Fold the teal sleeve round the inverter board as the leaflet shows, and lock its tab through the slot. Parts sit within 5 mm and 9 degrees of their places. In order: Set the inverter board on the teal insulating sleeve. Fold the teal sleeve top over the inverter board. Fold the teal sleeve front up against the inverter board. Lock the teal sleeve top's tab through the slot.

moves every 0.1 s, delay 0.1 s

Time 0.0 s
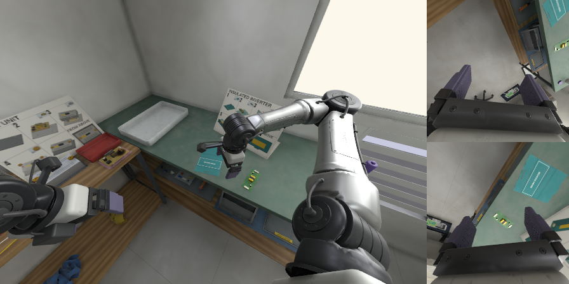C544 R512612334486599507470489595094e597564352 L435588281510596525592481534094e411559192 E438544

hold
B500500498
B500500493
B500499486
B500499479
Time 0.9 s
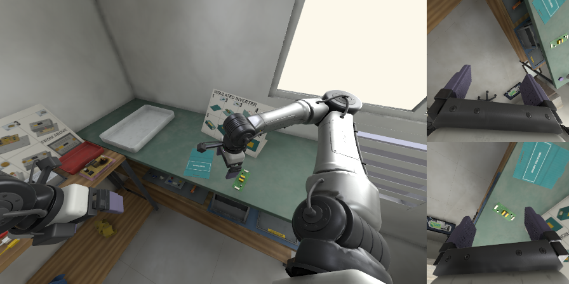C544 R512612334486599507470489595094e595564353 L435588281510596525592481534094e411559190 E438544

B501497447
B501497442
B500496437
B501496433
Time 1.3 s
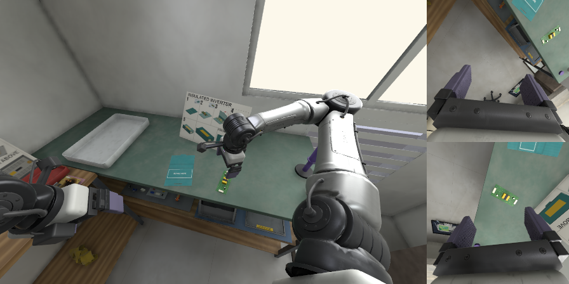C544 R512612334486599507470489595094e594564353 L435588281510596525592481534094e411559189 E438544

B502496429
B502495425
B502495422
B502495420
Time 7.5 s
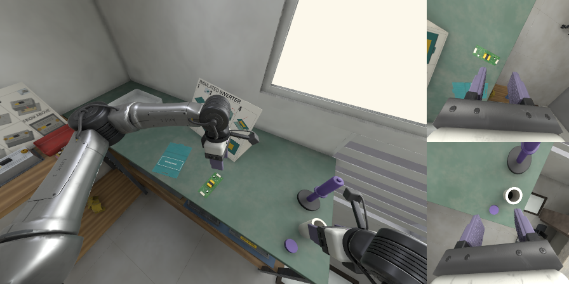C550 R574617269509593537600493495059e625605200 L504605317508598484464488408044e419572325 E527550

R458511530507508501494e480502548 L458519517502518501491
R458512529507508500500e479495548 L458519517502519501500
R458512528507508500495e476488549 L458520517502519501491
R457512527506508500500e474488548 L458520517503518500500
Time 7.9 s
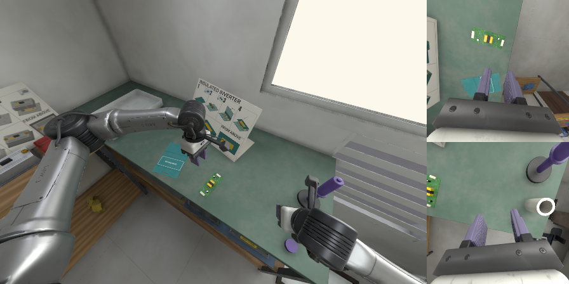C550 R558622281513589544598494483047e617606222 L487613323503599485443490419027e403576321 E527550

R456512526506508500500e470485548 L457520517503518500492
R456513526507509499500e468480547 L457519517502518500500
R457513525507509499500e463476546 L458520517502519500489
R457513524506508499500e457475544 L459521517502519500500
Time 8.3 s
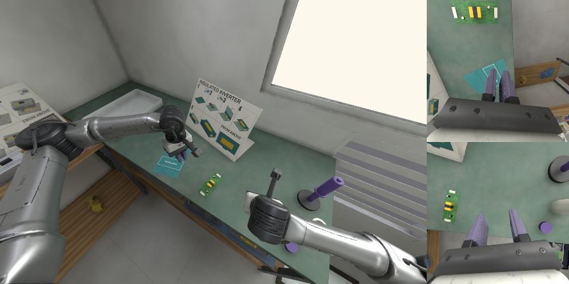C550 R539627293520584550595496470042e603599243 L468622331499599488422492438011e388578314 E527550

R457514524506508499500e453478540 L459521517502518500500
R457515524507508498500e451483535 L459521517503518499500
R458515522507508498500e446480532 L460522516503518499500
R461515521506508498500e446486526 L461523516502519499500
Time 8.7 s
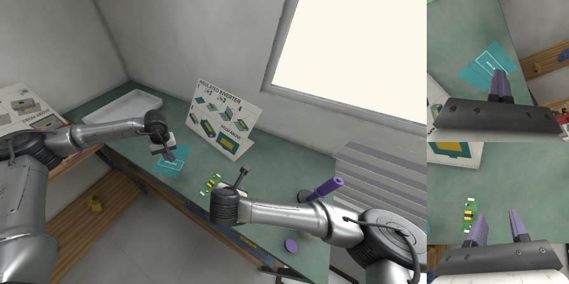C550 R518635306530577556590497456042e583589261 L448632339497600493407495465000e376580306 E527550

R466515520506508498500e450501518 L463522516502519499500
R470516519506508498500 L465522514502518499500
R473516517506508497500 L468522512502518499500
R481518516506508497500 L472521511502519498500
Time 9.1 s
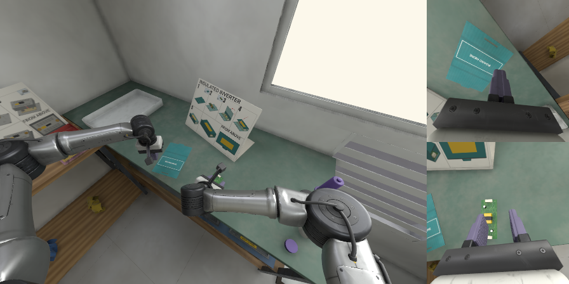C550 R504641314539571558584499446042e561588270 L433641345497600496401497489000e369581299 E527550

R490518515505508497500 L476521511502518498500
R497512509503505498500 L482522508502518498500
L488521506501517499500
R501500500 L494514503501511499500
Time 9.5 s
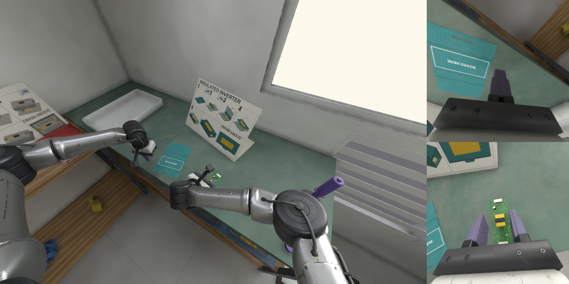C550 R497648321550564559576500436042e548594271 L421652351500600499402500520000e365582295 E527550

hold
hold
hold
R502510503 L504507498
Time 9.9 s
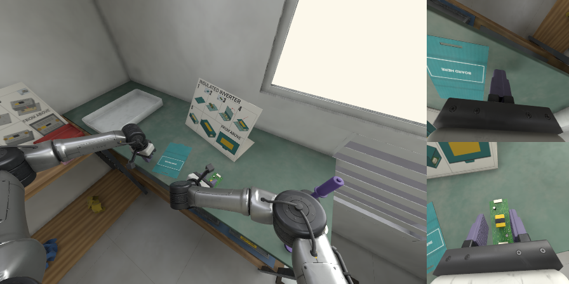C550 R497648321549564559577500436042e548594271 L419655351500600500404500530000e365582295 E527550

R504521506 L508515497
R506525507 L507520498
R506523507500500500490 L503520499
R504516505 L501515499
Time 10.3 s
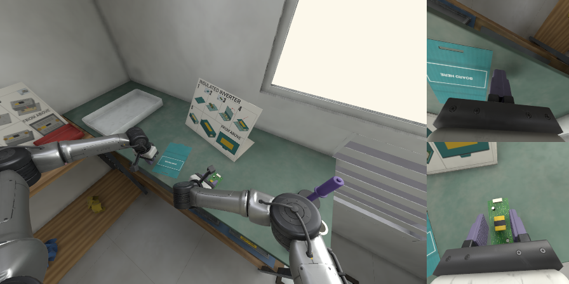C550 R498654323549564559577500436042e548598270 L421660351500600500404500529000e367584297 E527550

R502510503 L500509500
L500504500
hold
R500500500500500500480 L500501500
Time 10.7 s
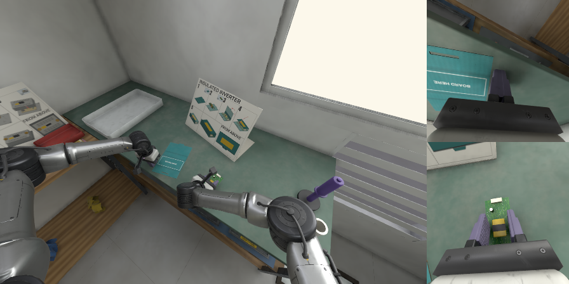C550 R500660325550564559576500436033e547601269 L421665350500600500404500529000e368586298 E527550

hold
hold
hold
R500499500 L501501499500499500500
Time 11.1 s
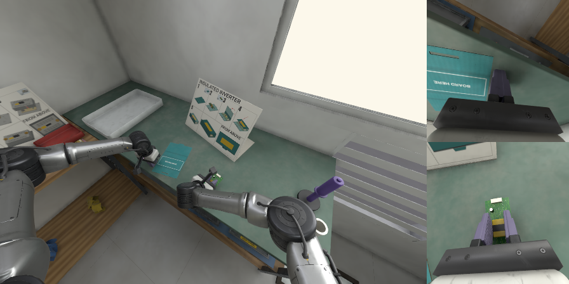C550 R500660325550564559577500436024e547601269 L421665350500600500404500529000e368586298 E527550

R501493500 L508501493500495500500
R502486499 L516501486500491500500
R505482499500495500500 L520501483500487500500
R507481499500489500500 L522502483500485500500
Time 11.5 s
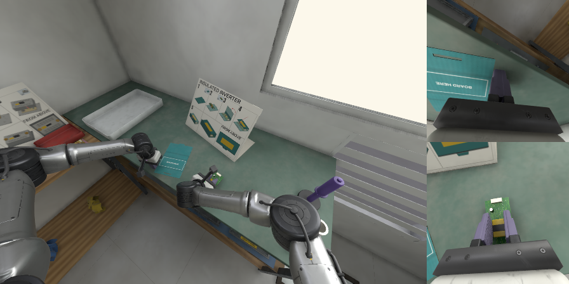C550 R500656325549564559577500436023e548599269 L426665347500600500402500520000e368586298 E527550

R511482500500486500500 L522501483500484499500e505499505
R514483499500485500500 L524501484500484499500
R517486498500484500500 L525501486500485500500
R519488497500484500500 L524501487499485500500
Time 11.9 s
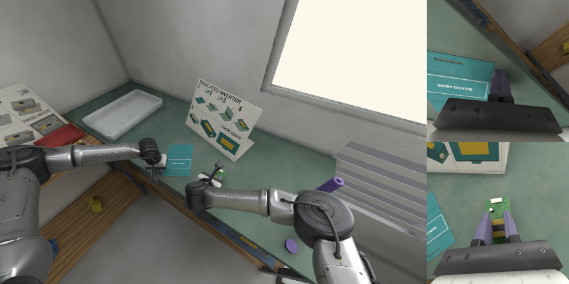C550 R505649324535564568589500455023e560591269 L435665340500600501400500496000e370587300 E527550

R498501500500502500500 L500501500500499500510
L500500500500499500505
hold
hold
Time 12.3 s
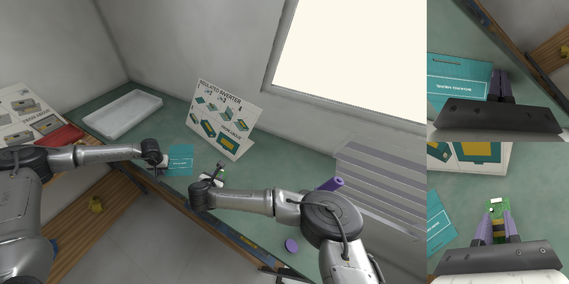C550 R505648325534564569590500456023e563590269 L435665340500600500400500495005e372587301 E527550

hold
hold
R502498499500494500500 L505500497500496500500
R509494498500489500500 L513501493500492500500
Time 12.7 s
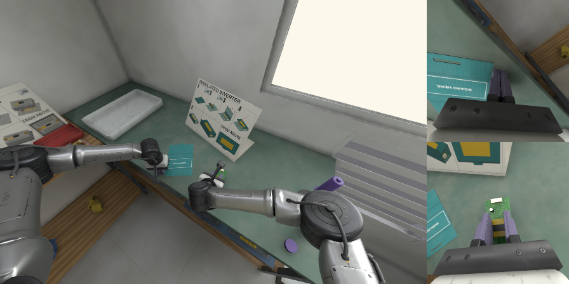C550 R505648324533564569590500457023e563590269 L436665339500600500400500494000e371587301 E527550

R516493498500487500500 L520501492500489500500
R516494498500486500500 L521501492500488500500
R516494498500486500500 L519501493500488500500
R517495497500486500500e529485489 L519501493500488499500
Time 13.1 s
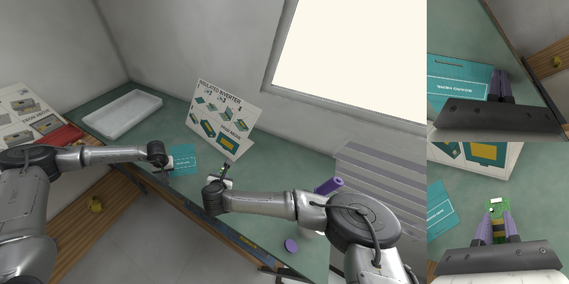C550 R511645323518564575597500476023e573585266 L443665336500600500403500477000e374589303 E527550

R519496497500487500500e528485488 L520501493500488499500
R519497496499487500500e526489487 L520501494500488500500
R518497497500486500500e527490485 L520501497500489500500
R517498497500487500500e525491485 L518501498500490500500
